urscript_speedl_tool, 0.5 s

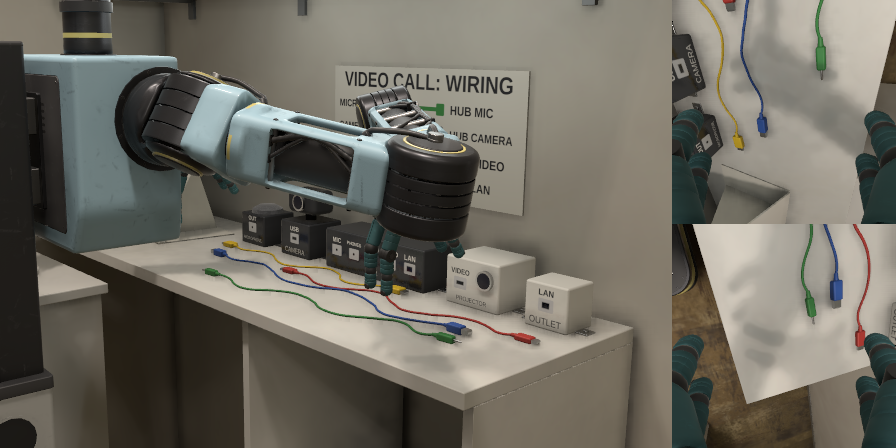R 112 301 1186, 21 96 18, 80 -27 53, 112, tips 19 -66 131, 19 66 131, -19 66 131, -19 -66 131. L -260 295 1654, 19 93 32, -74 35 -57, 112, tips 19 66 131, 19 -66 131, -19 -66 131, -19 66 131. Base. Camera 1297, 0 20 98, 100 0 0

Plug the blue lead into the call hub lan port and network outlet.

speedl(in_tool([0.001, 0.000, 0.000, 0.00, 0.00, 0.00]), a=5) # right
rq_move(0) # right
set_thumb([0.000, 0.000, 0.000]) # right
set_index([0.000, 0.000, 0.000]) # right
set_middle([0.000, 0.000, 0.000]) # right
set_ring([0.000, 0.000, 0.000]) # right
speedl(in_tool([-0.001, 0.000, 0.000, 0.00, 0.00, 0.00]), a=5) # left
rq_move(0) # left
set_thumb([0.000, 0.000, 0.000]) # left
set_index([0.000, 0.000, 0.000]) # left
set_middle([0.000, 0.000, 0.000]) # left
set_ring([0.000, 0.000, 0.000]) # left
set_base([0.180, 0.065, 0.085])
